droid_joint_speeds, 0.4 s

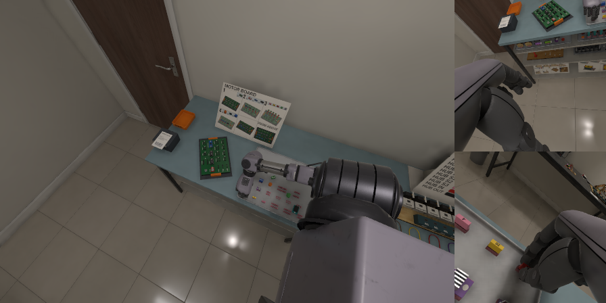R joints -21 31 94 72 -78 -104, 212 -337 27, 0 6 -100, -9 99 6, 2, tips 15 38 124, 21 56 125, 5 54 125, -11 40 65, -27 38 59. L joints 4 47 139 74 -100 -6, 346 280 370, -23 8 -97, -55 81 20, 96, tips 15 12 123, 26 -105 124, 5 -106 125, -16 -106 122, -40 -102 103. Torso joints 659. Base. Head -64 60. Camera 189 -60 935, 22 -45 -87, -90 -44 0

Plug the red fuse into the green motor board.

[-0.10, 0.12, 0.22, 0.08, 0.02, 0.15, 1.00, 0.000, 0.003, -0.001, 0.000, -0.004, -0.002, 0.000, -0.002, -0.001, 0.000, 0.000, -0.006, 0.000, 0.000, -0.003, 0.00, -0.01, 0.00, 0.00, -0.01, 0.00, 0.00, 0.000, 0.000, 0.000, 0.000, 0.000, 0.000, 0.000, 0.000, 0.000, 0.000, 0.000, 0.000, 0.000, 0.000, 0.000, 0.000, 0.000, 0.000, 0.000, 0.00, 0.00]
